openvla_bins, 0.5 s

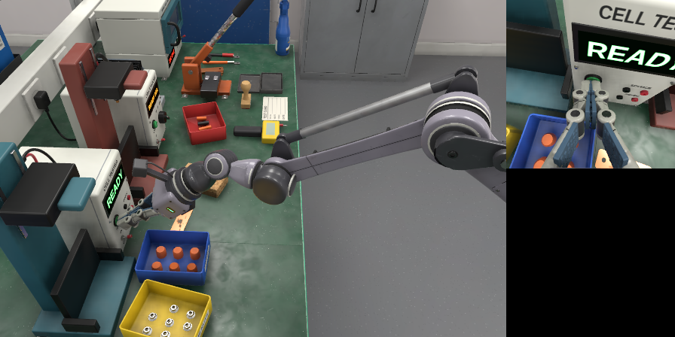R -246 101 804, -80 46 38, -8 -71 70, 0. Camera 1505, 0 -74 -67

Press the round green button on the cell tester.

181 122 119 128 128 128 96
